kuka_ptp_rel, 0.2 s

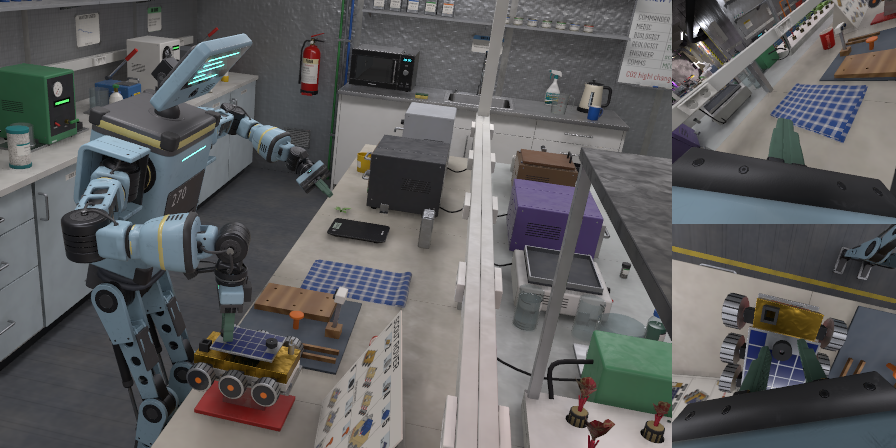R joints 92 77 -77 90 87 -96 168, 423 -534 186, -2 -2 -100, -42 91 0, 37. L joints 105 96 -112 115 164 -18 48, 447 386 211, 73 -61 -31, -63 -43 -64, 0. Torso joints 501. Base. Camera 843 -1728 953, -16 92 -37, 98 20 9

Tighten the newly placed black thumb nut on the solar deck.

R: PTP_REL {A1 -0.64, A2 0.08, A3 0.77, A4 -0.17, A5 0.19, A6 0.08, A7 -16.63}
L: GRIP(0.1)
